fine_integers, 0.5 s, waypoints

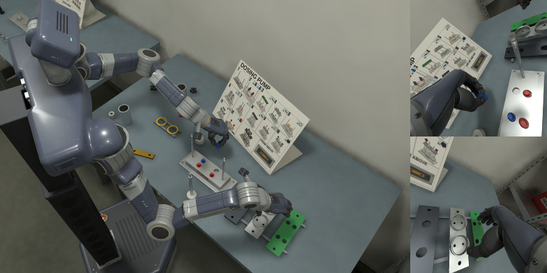R 518 -465 982, 0 0 -100, 98 -17 0, 71, tips 15 4 125, 21 90 126, 4 90 125, -12 91 121, -28 92 108. L 495 -118 981, -1 0 -100, -91 40 1, 4, tips 15 -37 125, 24 -55 125, 6 -56 126, -10 -41 59, -21 -41 53. Base. Camera 65 -837 2123, 28 54 -79, 89 -46 0
51773,-46528,98235,-24047,-20161,-49,7130,1520,365,12461,2105,8980,12567,416,9011,12539,-1224,9125,12131,-2802,9210,10785,49481,-11810,98097,17131,-26278,-68,353,1545,-3682,12453,2371,-5474,12547,569,-5594,12596,-971,-4085,5917,-2127,-4054,5320,0,0,0

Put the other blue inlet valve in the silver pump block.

51765,-46512,98226,-24050,-20166,-44,7119,1535,331,12459,2106,9001,12565,430,8971,12538,-1229,9104,12132,-2802,9216,10783,45182,-18845,95699,17042,-26399,8,29,1542,-4348,12266,2312,-5245,12466,558,-5141,12399,-983,-4106,5902,-2089,-4052,5308,-18,-19,-2
